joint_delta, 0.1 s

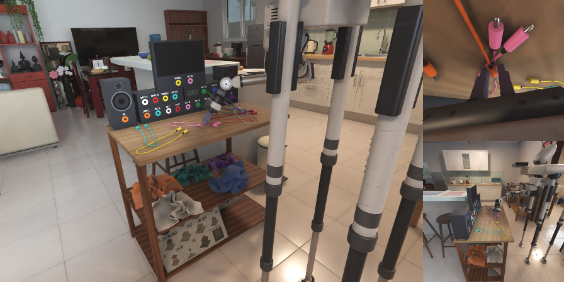R joints 71 78 -104 121 79 -54 -14, 687 42 819, 25 46 -85, -89 45 -1, 18. Torso joints 653. Base. Camera -313 671 1209, 77 -51 -39, -57 -82 -5

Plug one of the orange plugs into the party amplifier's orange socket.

R500499499500499500500482 B500500500
